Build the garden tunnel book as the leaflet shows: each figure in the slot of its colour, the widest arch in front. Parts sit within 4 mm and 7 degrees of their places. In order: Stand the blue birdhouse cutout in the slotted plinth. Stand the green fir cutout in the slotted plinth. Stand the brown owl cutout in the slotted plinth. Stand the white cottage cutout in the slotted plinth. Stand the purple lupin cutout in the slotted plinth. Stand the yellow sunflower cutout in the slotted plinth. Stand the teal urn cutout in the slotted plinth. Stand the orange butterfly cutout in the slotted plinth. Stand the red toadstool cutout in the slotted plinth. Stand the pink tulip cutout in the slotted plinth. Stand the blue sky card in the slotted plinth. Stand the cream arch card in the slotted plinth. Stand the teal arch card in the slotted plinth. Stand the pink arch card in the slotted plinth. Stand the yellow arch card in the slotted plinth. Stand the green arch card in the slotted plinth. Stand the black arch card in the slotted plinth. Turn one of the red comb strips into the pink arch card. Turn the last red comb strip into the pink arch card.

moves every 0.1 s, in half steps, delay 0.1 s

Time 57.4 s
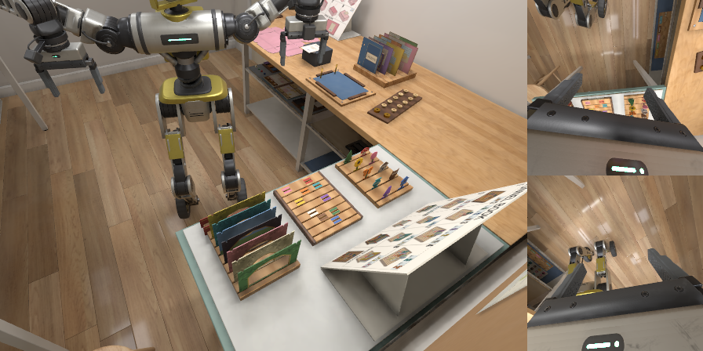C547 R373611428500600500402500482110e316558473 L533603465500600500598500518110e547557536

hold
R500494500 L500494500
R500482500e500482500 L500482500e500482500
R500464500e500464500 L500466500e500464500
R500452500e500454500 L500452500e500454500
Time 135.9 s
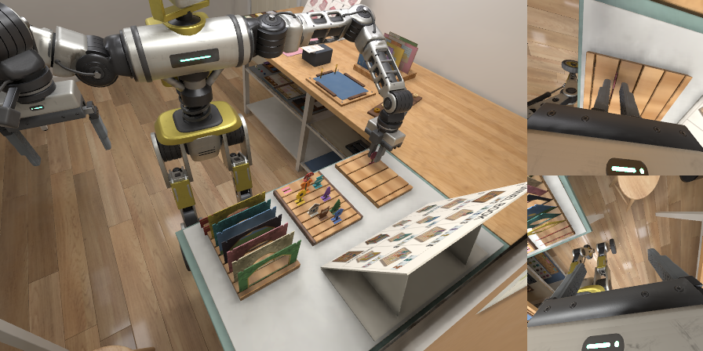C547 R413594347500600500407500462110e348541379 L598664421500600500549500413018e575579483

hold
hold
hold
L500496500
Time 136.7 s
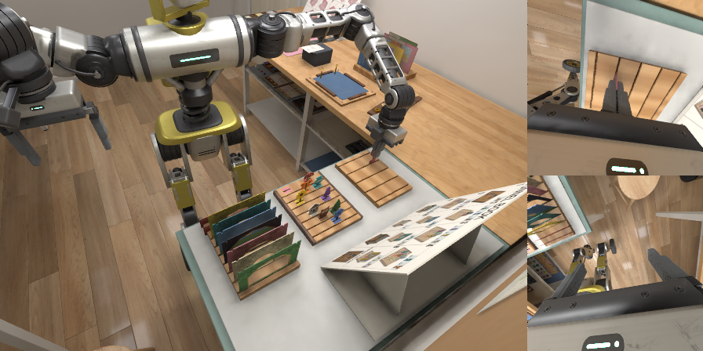C547 R413594347500600500407500462110e348541379 L596657420500600500549500413001e574578485

L441434475
L418454465
L405476460
L403490459
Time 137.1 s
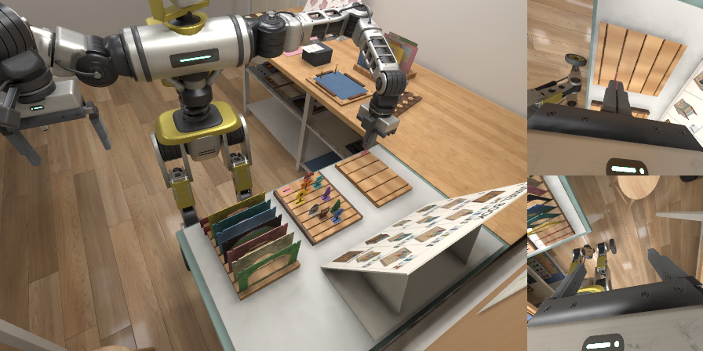C547 R413594347500600500407500462110e348541379 L580646414500600500549500413001e575578484

L401500457
L401504457
L401504457e525508433
Re500496500 L401504457500500500500e521504421
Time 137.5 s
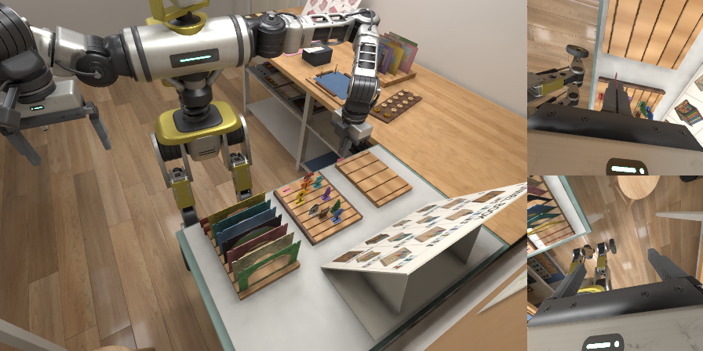C547 R413594347500600500407500462110e348541379 L562646406500600500549500413001e578580477

L401506457e518506407
L401506459e513506400
L401512459
L405520458
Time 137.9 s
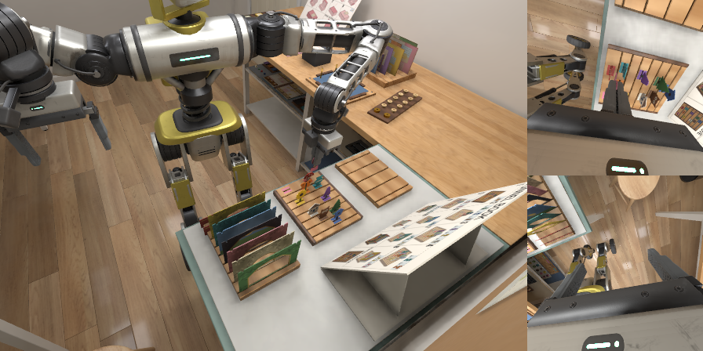C547 R413594347500600500407500462110e348541379 L538648395501600500549500413001e582581451

L414536466
L430546472
L460546482
L485536492
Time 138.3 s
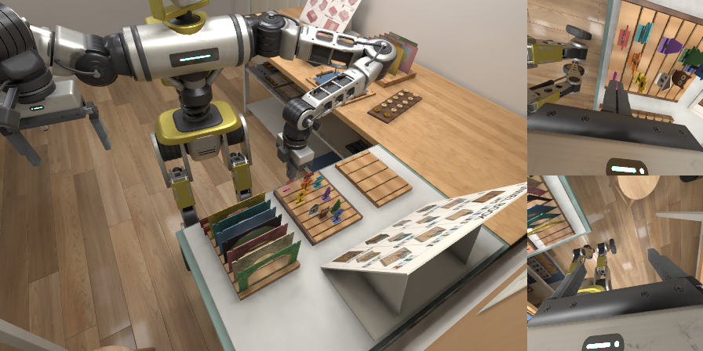C547 R413594347500600500407500462110e348541379 L523655390500600500549500413001e579586435

L498522498
hold
L500502500
hold
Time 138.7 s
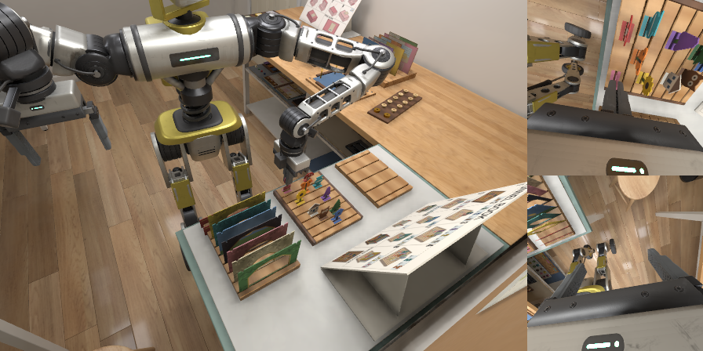C547 R413594347500600500407500462110e348541379 L522659389500600500549500413001e578589433

hold
L500502502
L500506500
L500508500
L500510500
L500510500
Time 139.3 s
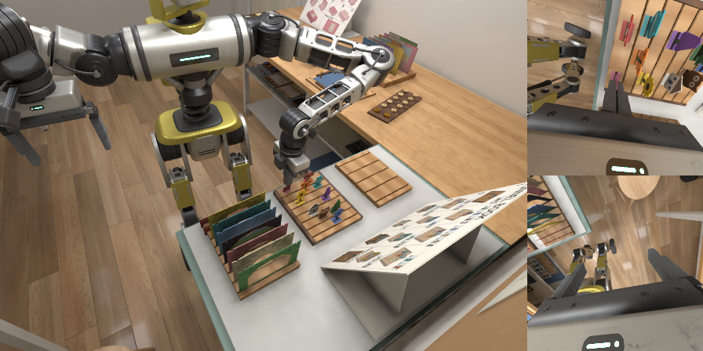C547 R413594347500600500407500462110e348541379 L522661389500600500549500413001e578590433

L500512500
L500512500
L500512500
L500508500
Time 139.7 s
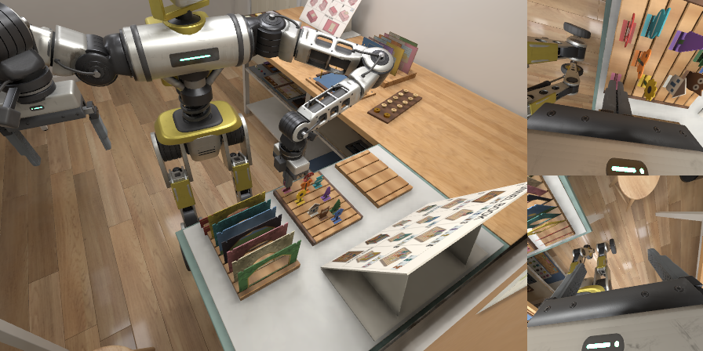C547 R413594347500600500407500462110e348541379 L523663389500600500549500413001e578591432

L500504500
hold
hold
L500502500500500500513
hold
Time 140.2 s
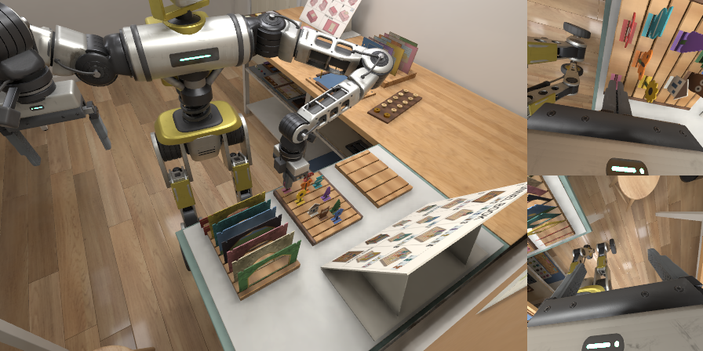C547 R413594347500600500407500462110e348541379 L523664389500600500549500413006e578591432

hold
hold
L500490500
L500474500
L500454498
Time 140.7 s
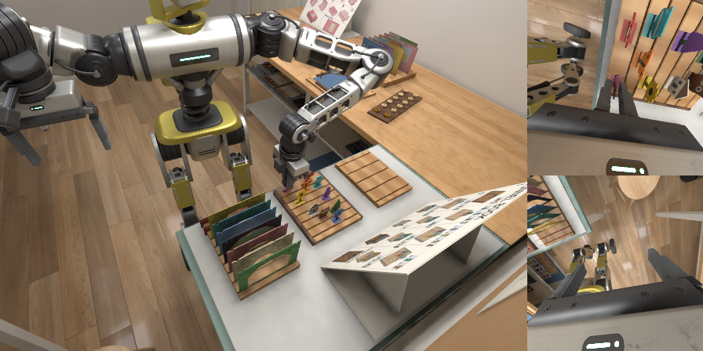C547 R413594347500600500407500462110e348541379 L523663389500600500549500413014e578591432

L500434498e506468503
L492428487e500462486
L480438466
L465452444
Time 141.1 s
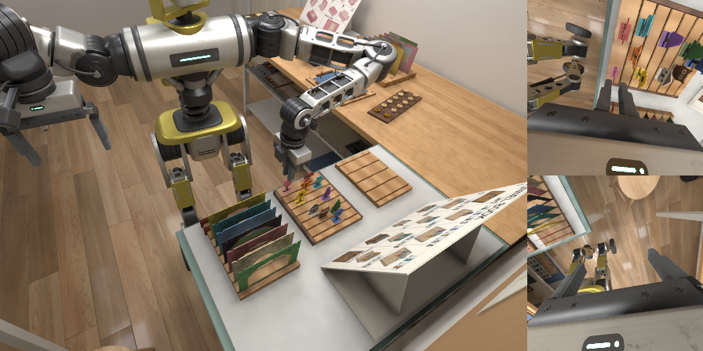C547 R413594347500600500407500462110e348541379 L522651388500600500549500413014e578585432

L455466425
L452472413
L450474411
L450474411
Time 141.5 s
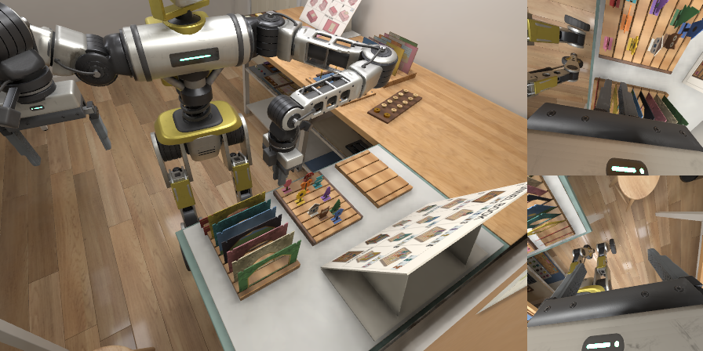C547 R413594347500600500407500462110e348540379 L512642371500600500549500413014e569582411

L450476413
L452480417e440484432
L455486423
L465496442
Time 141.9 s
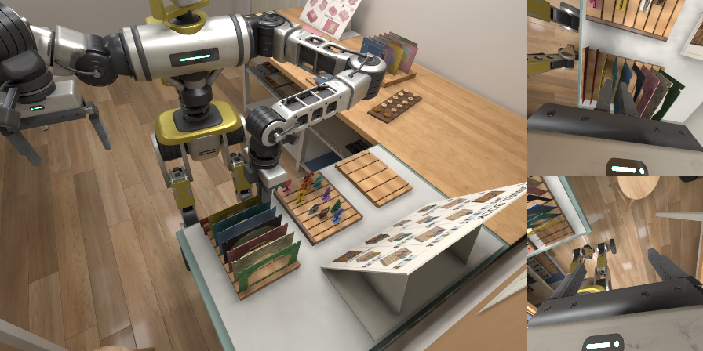C547 R413594347500600500407500462110e348541379 L503637355500600501549500413014e559580399

L480508468
L494514487
L500510496
hold
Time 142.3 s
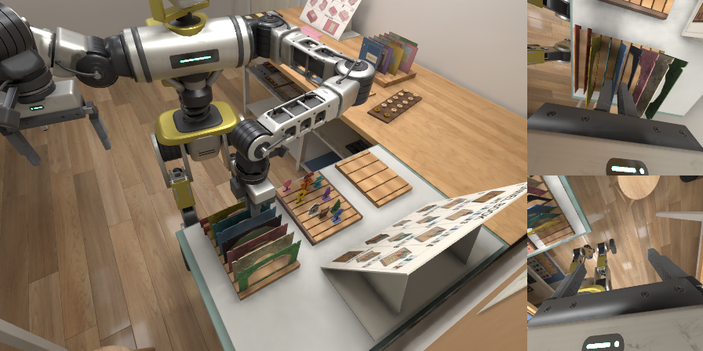C547 R413594347500600500407500462110e348541379 L498638346500600500549500413014e552580393

hold
hold
L502510498
L500520496
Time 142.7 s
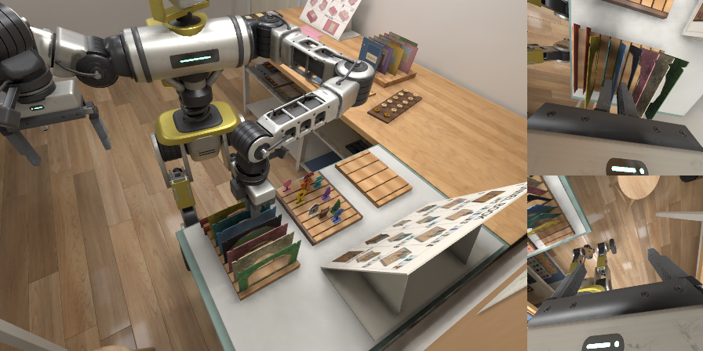C547 R413594347500600500407500462110e348541379 L498639346500600500549500413014e552581393

L500534498
L500540500
L500534500
L498522500
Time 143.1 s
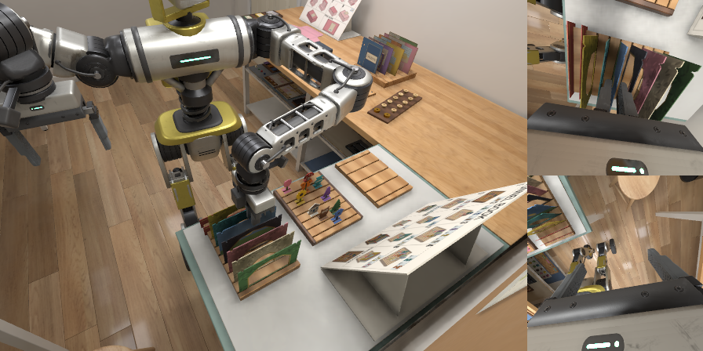C547 R413594347500600500407500462110e348541379 L497647346500600500549500413014e552585393

L500512500
hold
hold
L498500500500500500486
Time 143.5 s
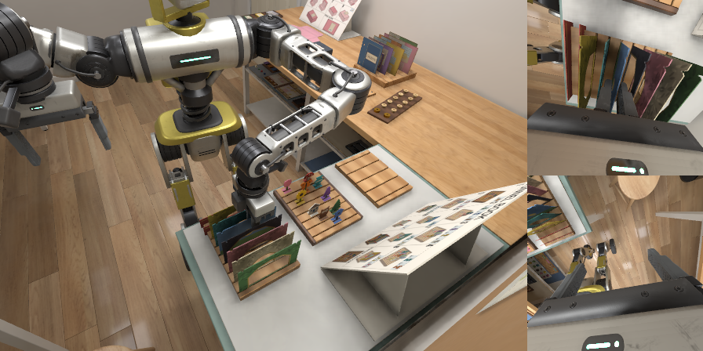C547 R413594347500600500407500462110e348541379 L497648346500600500549500413014e551586393

hold
hold
hold
L500498500
L500484500
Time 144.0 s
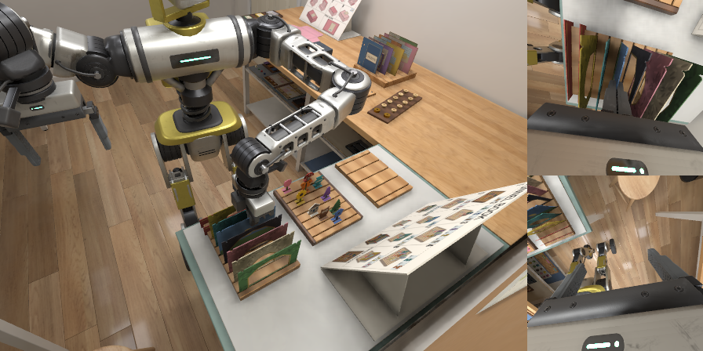C547 R413594347500600500407500462110e348541379 L497648346500600500549500413000e551586393

L502464500
L504436502
L508412503e511454505
L517400510e513444511
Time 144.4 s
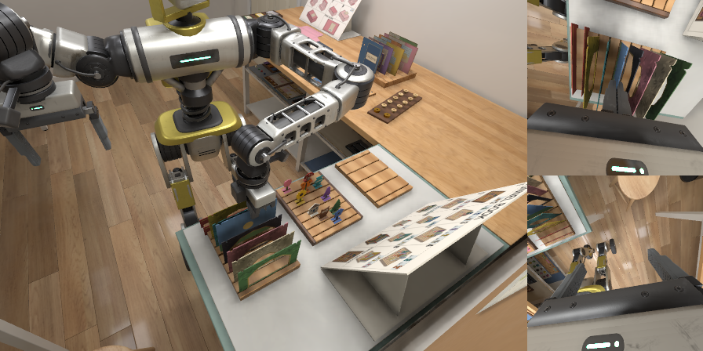C547 R413594347500600500407500462110e348541379 L498638346500600500549500413000e552582394

L530402517
L547412525
L564424529
L583446525
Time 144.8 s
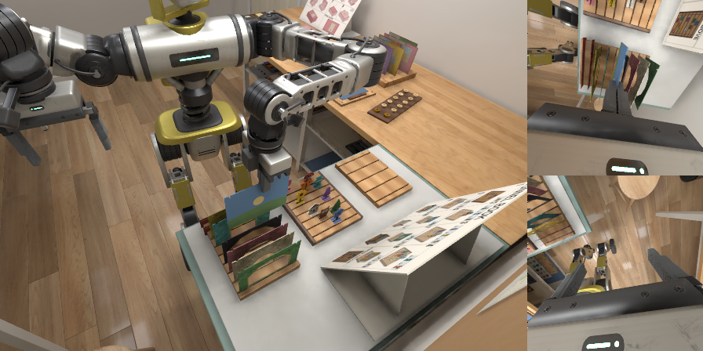C547 R413594347500600500407500462110e348541379 L508616351500600500549500413000e560570401

L596466515
L603484504e543494556
L606496498
L606504498
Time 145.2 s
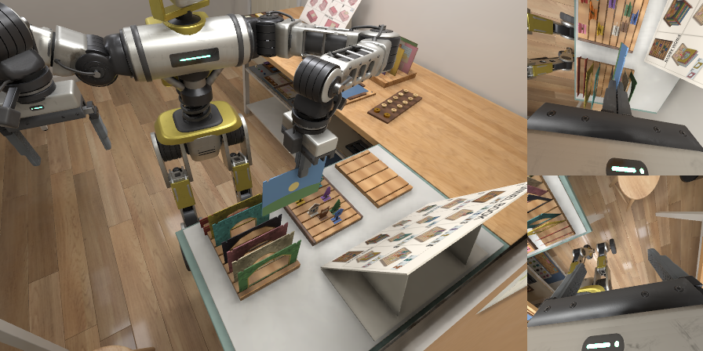C547 R413594347500600500407500462110e348541379 L529612353500600500549500413000e569569412

L605514502
L598530515
L590548526
L570568528
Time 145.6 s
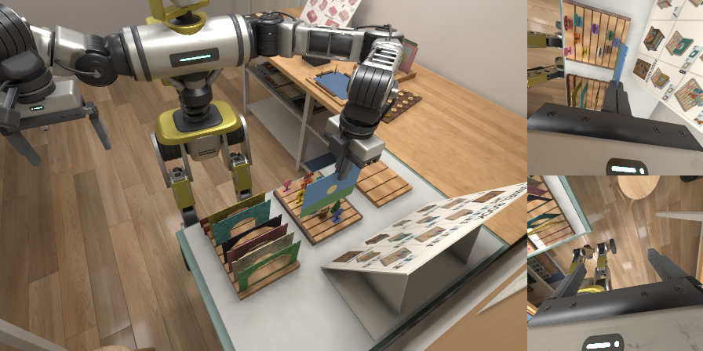C547 R413594347500600500407500462110e348541379 L548616355500600500549500413000e573572420

L551584526e519530544
L532592518e511528529
L517590510e506526517
L506570503e500526504
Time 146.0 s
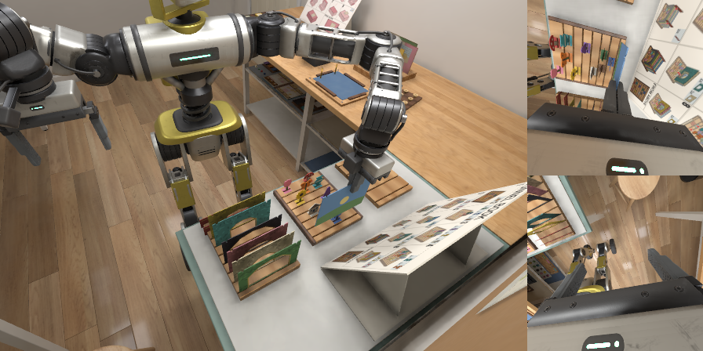C547 R413594347500600500407500462110e348541379 L558637360500600500549500413000e578580429

L502542502e500518504
L500520500e500506502
L500510500
hold
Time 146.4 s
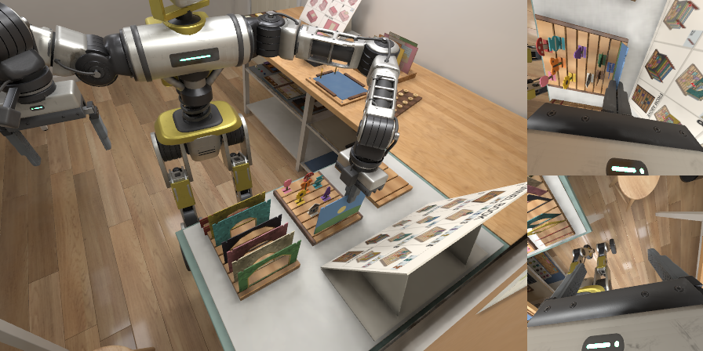C547 R413594347500600500407500462110e348541379 L559643360500600500549500413000e578582429

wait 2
L500502500
L500504500
L498508500
L498510500
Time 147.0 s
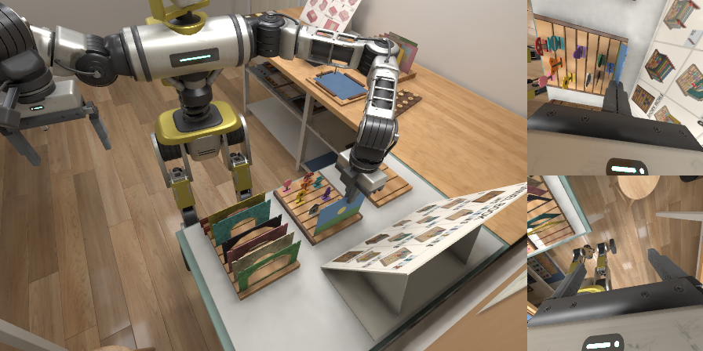C547 R413594347500600500407500462110e348541379 L559643360500600500549500413000e578582429

L500512500
L500512500
L500512500
L500510500
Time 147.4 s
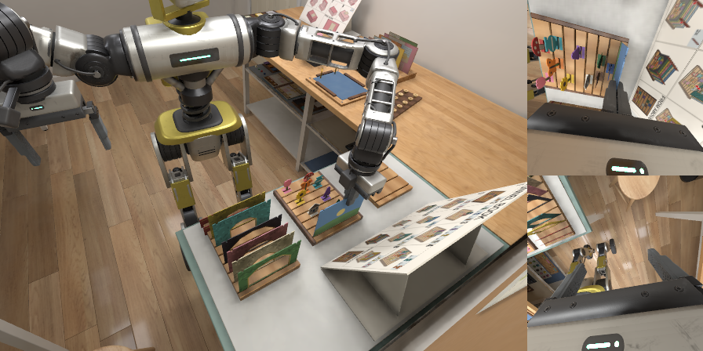C547 R413594347500600500407500462110e348541379 L559646360500600500549500413000e578583429

L500510500
L500510500
L500508500
L500504500
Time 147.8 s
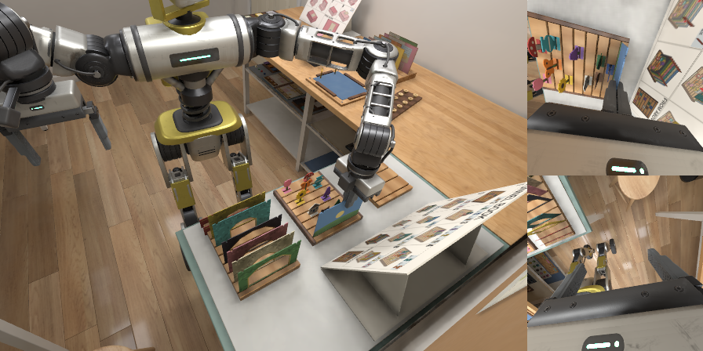C547 R413594347500600500407500462110e348541379 L559648360500600500549500413000e577584429

hold
hold
L500502500500500500514
hold
hold
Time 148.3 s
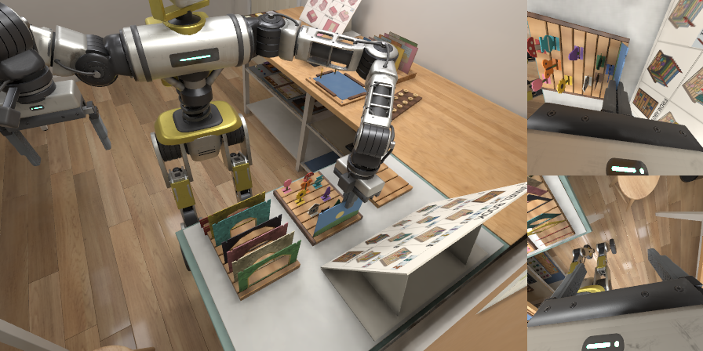C547 R413594347500600500407500462110e348541379 L559648360500600500549500413014e577584429

hold
L500492500
L500476500
L500460500
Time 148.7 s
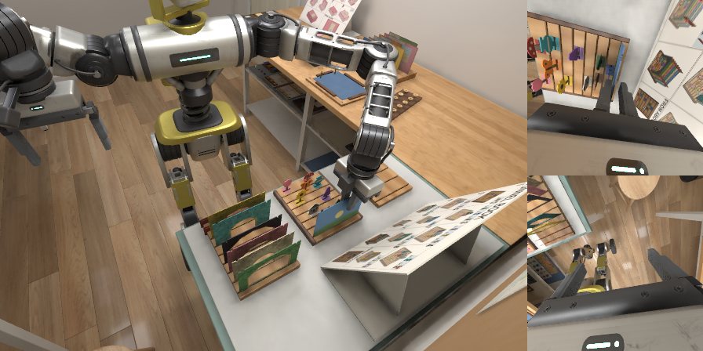C547 R413594347500600500407500462110e348541379 L559647360500600500549500413014e577584429

L500450500
L489452493
L470464481
L448476466
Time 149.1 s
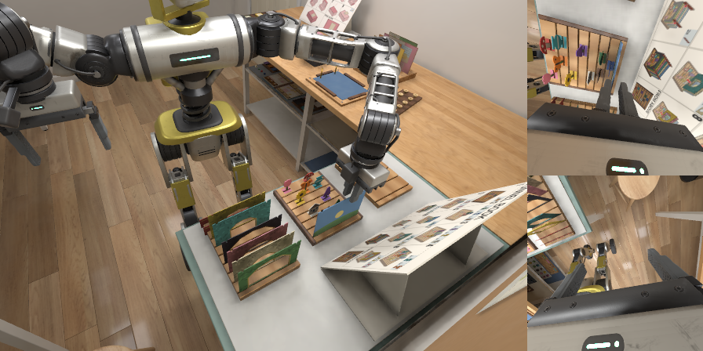C547 R413594347500600500407500462110e348541379 L558639359500600500549500413014e578581429

L428484454
L417488447e466492429
L413492445e460492428
L414496447e453492427
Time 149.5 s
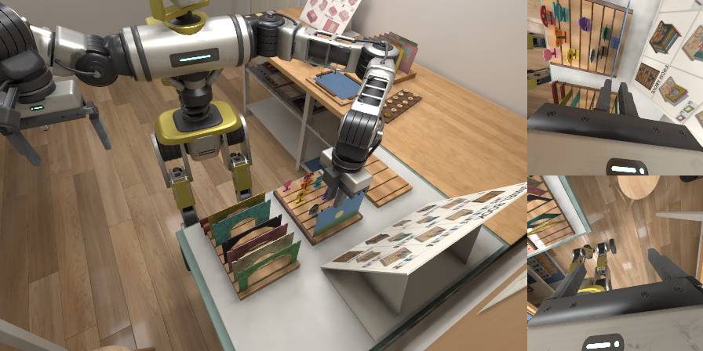C547 R413594347500600500407500462110e348541379 L544635350500600500549500413014e572580417

L414498447
L413498445
L413500445
L418506449
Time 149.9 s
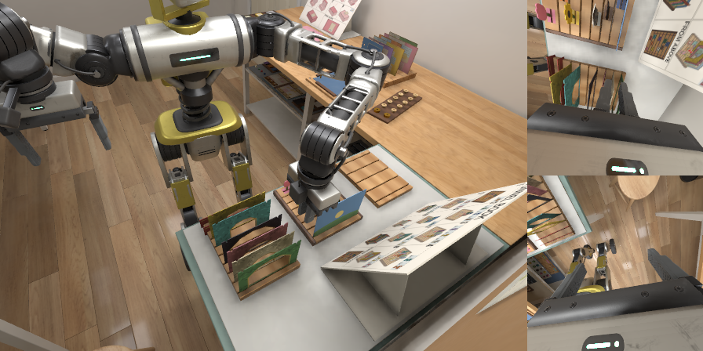C547 R413594347500600500407500462110e348541379 L523634338500600500549500413014e557579398

L424512454
L442516464
L467520480
L489518491
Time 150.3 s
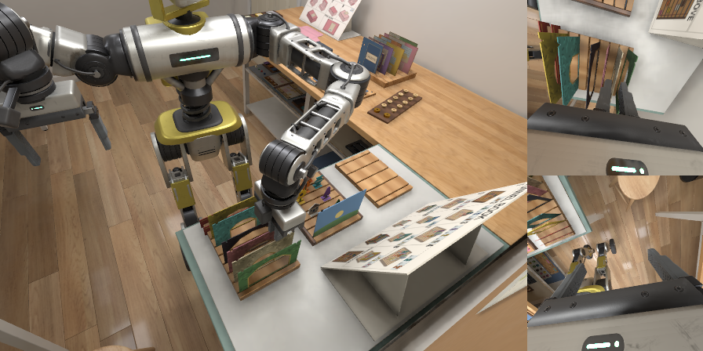C547 R413594347500600500407500462110e348541379 L508636329500600500549500413014e546581390

L498512498
hold
hold
hold
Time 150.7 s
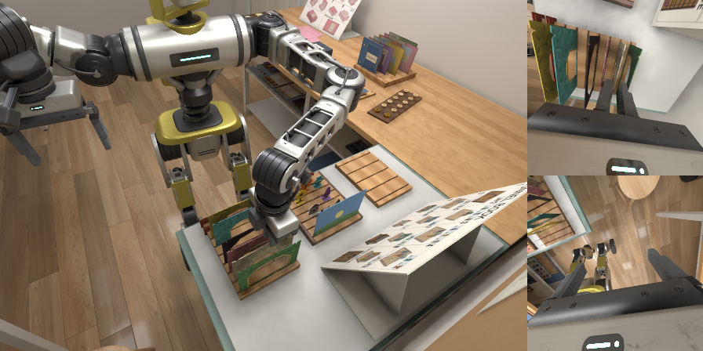C547 R413594347500600500407500462110e348541379 L507639328500600500549500413014e546582389

L500510500
L500520498
L500532500e496510496
L498540500e498512500
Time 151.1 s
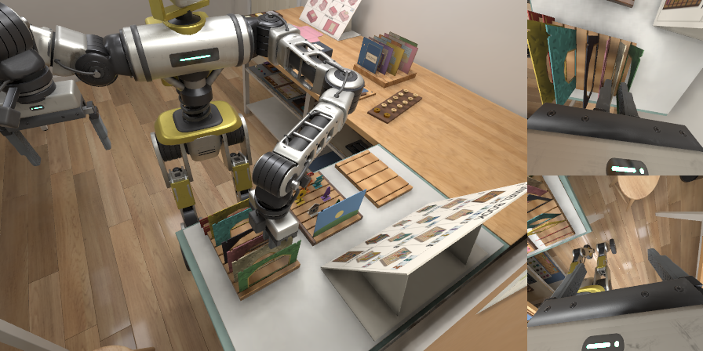C547 R413594347500600500407500462110e348541379 L507641328500600500549500413014e546583389

L498536502
L500524500
L500510500
hold
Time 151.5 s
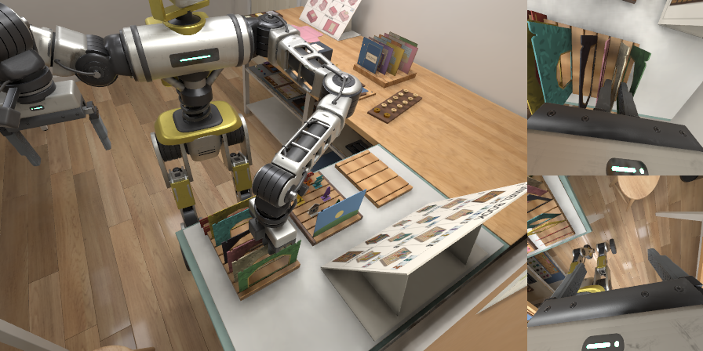C547 R413594347500600500407500462110e348541379 L507648328500600500549500413014e545586389

L500500500
L500500500500500500486
hold
hold
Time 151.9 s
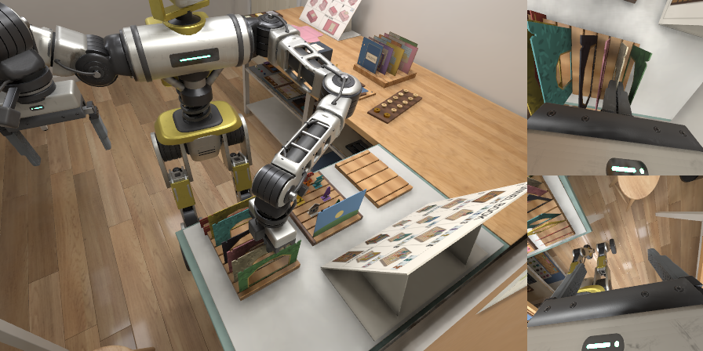C547 R413594347500600500407500462110e348541379 L507648328500600500549500413000e545586389

hold
L500498500
L500484500
L502466500
L504438502
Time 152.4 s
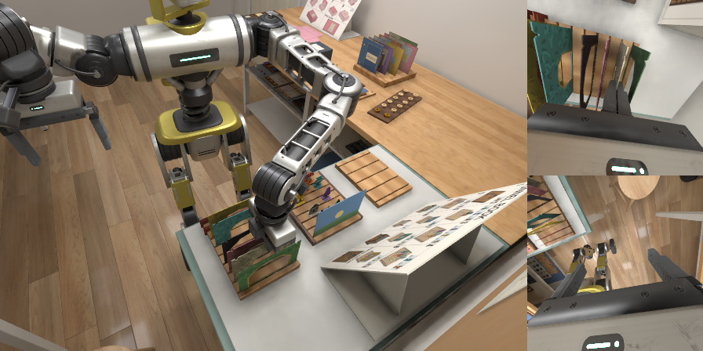C547 R413594347500600500407500462110e348541379 L507645328500600500549500413000e546585389

L506416503
L515404508
L526404515e522448516
L543412525
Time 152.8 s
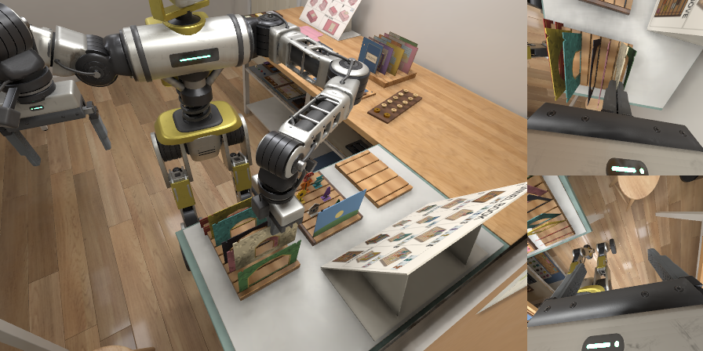C547 R413594347500600500407500462110e348541379 L511626330500600500549500413000e549575391

L556422536
L568444549
L573462558
L574482568
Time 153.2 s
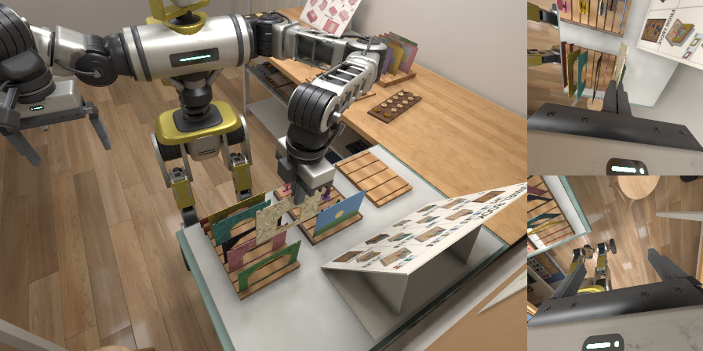C547 R413594347500600500407500462110e348541379 L524613340500600500549500413000e560570401

L575494572e563500579
L575506574e558504582
L574514570e549510581
L573532562
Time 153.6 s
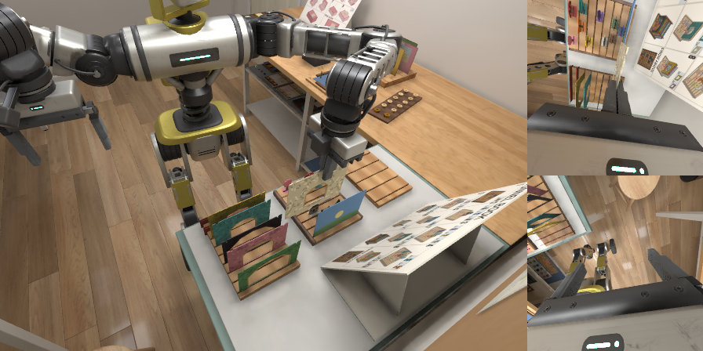C547 R413594347500600500407500462110e348541379 L540613355500600499549499413000e573571419

L570550550
L559572538
L545586527
L530590517
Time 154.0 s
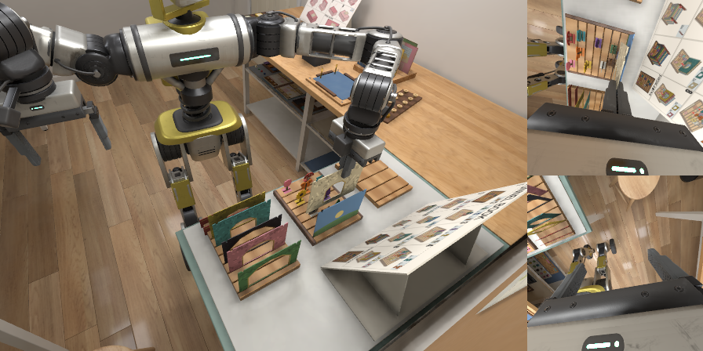C547 R413594347500600500407500462110e348541379 L552625363500600500549500413000e578576429

L517586510
L506566503
L502542500
L500520500e500502500
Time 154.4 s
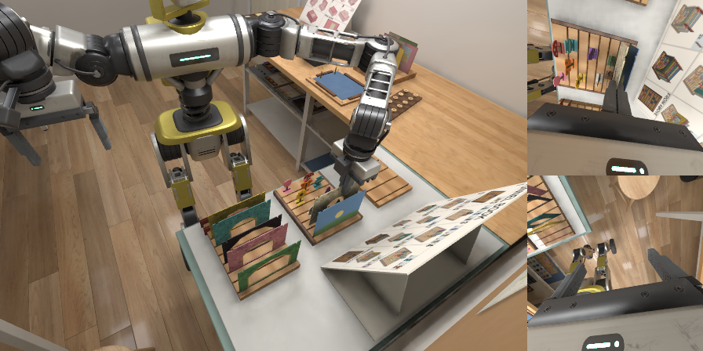C547 R413594347500600500407500462110e348541379 L556642365500600500549500413000e579583433

L500508500e500496498
hold
hold
L498500500
hold
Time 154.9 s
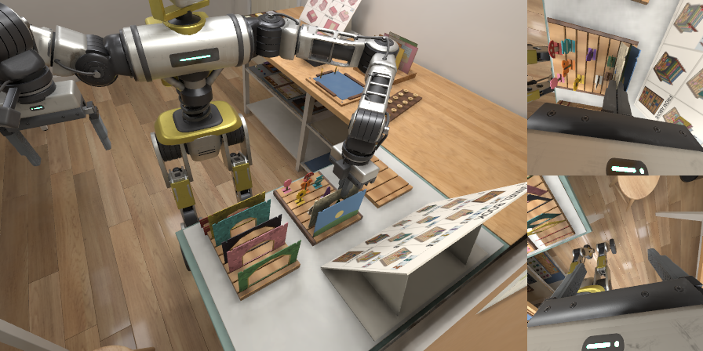C547 R413594347500600500407500462110e348541379 L556643365500600500549500413000e579583433

L500500500
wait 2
L500502500
L498506500
L498510500
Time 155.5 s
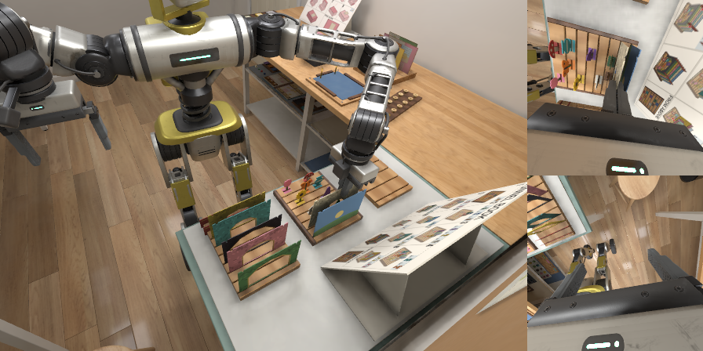C547 R413594347500600500407500462110e348541379 L555643365500600500549500413000e579583433

L500512500
L500512500
L500512500
L500510500
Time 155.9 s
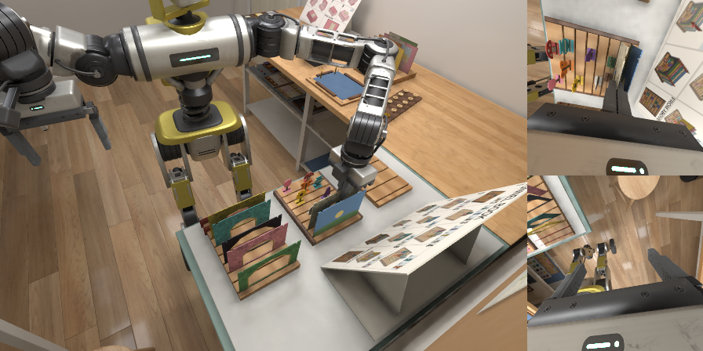C547 R413594347500600500407500462110e348541379 L555645365500600500549500413000e579584433

L500510500
L500510500
L500510500
L500506500
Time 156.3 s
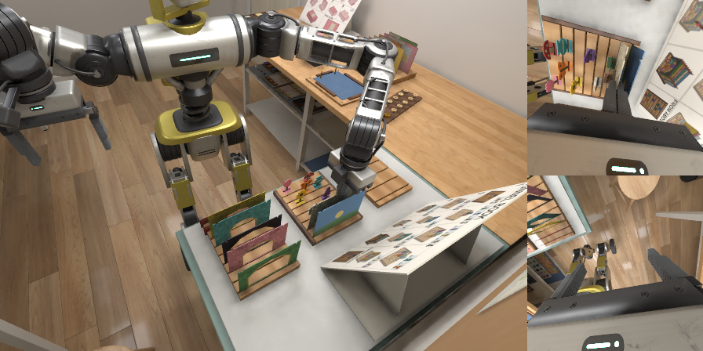C547 R413594347500600500407500462110e348541379 L555648365500600500549500413000e579585433

hold
L500502500
hold
L500502500500500500514
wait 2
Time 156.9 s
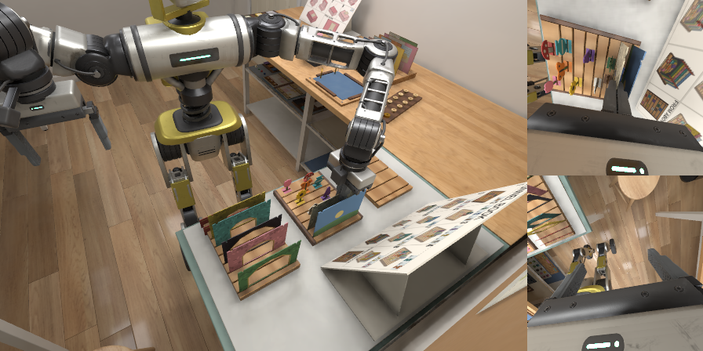C547 R413594347500600500407500462110e348541379 L555648365500600500549500413014e579585433

hold
L500498500
L500484500
L500466500
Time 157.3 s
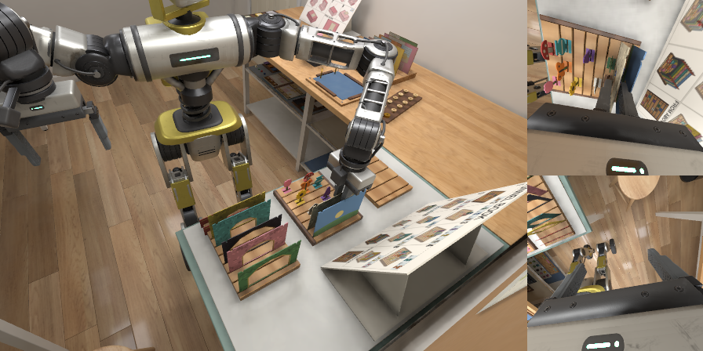C547 R413594347500600500407500462110e348541379 L555648365500600500549500413014e579585433

L500446500
L494436499
L471446493
L444464486
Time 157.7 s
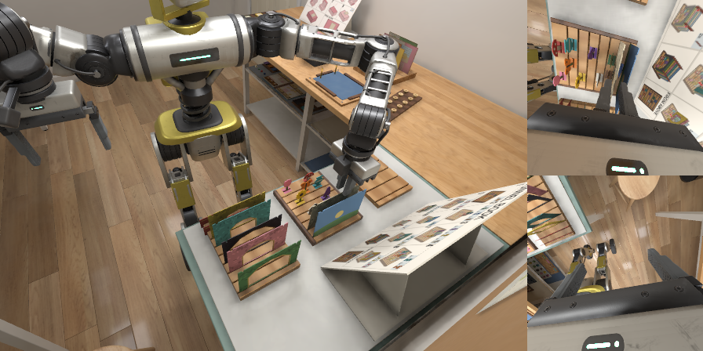C547 R413594347500600500407500462110e348541379 L554637365500600500549500413014e579581432

L419482481e484490451
L403494479e477492438
L397498477e472498435
L399500475e466502431
